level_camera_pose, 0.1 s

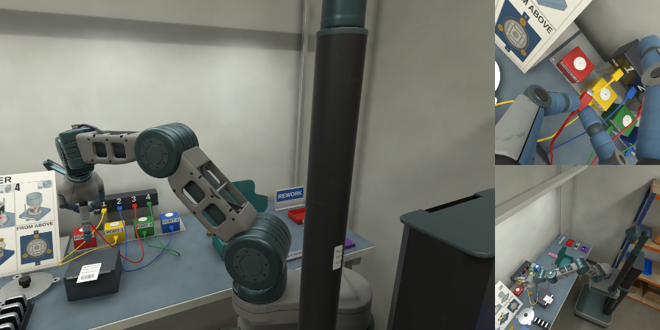R -490 365 799, -31 82 48, 86 2 52, 5, tips 0 -9 155, 98 0 156, 0 15 159, -97 0 156. Base. Camera 543, 0 27 96, 100 0 0
R377591450469582548586502552005t500500500i500500500m500500500r500500500 B500500500

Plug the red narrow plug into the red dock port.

R372595451473579555590500544000t500531476m500449450
